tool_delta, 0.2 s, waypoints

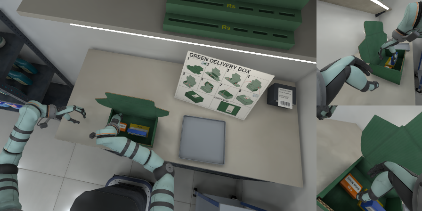R -201 919 231, 0 100 0, 20 0 98, 55, tips 13 6 105, 18 73 105, 3 73 105. L -377 873 246, 51 79 -35, -71 15 -69, 27, tips 12 -19 105, 18 -59 105, 3 -59 105. Base. Camera 1861, 1 94 34, 100 -1 0

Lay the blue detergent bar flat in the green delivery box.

R476495498502499500483t500510500i500489500m500489500 L500500500500500500500t500500500i500499500m500500500 B500500500
